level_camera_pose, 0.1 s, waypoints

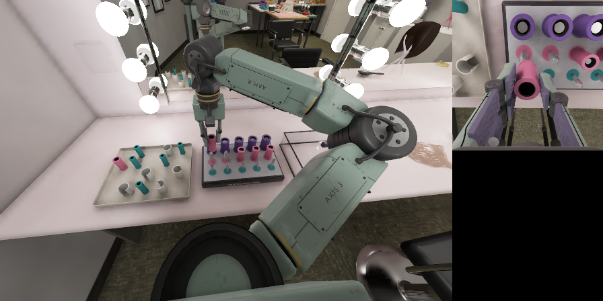R -48 358 369, -1 100 0, 99 1 10, 28. Base. Head -6 49. Camera 534, 0 75 66, 100 0 0
R488589342499600500599501510028 B500500500 E500500

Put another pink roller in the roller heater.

R500593345500600500600500509024 B501500500 E499499
